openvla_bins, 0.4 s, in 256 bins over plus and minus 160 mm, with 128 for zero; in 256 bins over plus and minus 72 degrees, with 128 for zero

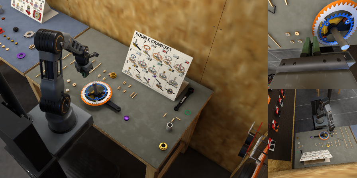R -296 -93 1530, 0 62 78, 84 43 -33, 8. Base. Camera 1273, 0 -63 -78

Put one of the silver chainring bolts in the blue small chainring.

197 139 97 128 123 122 0 128 128 128
